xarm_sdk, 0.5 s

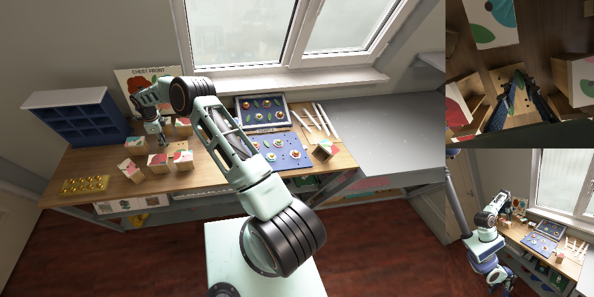R 572 370 50, 0 0 -100, 100 6 0, 22. Base. Head -8 54. Camera -7 126 740, 58 -8 -81, -14 -99 0
arm.set_servo_cartesian([572.0, 370.2, 50.5, 179.9, -0.1, 93.3])
arm.set_gripper_position(138)
base.move(0.0, 0.0, 0.0)
head.move(-7.8, 54.0)

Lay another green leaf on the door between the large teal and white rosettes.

arm.set_servo_cartesian([548.8, 281.5, 90.1, 180.0, 0.0, 77.8])
arm.set_gripper_position(89)
base.move(0.0, 0.1, 0.0)
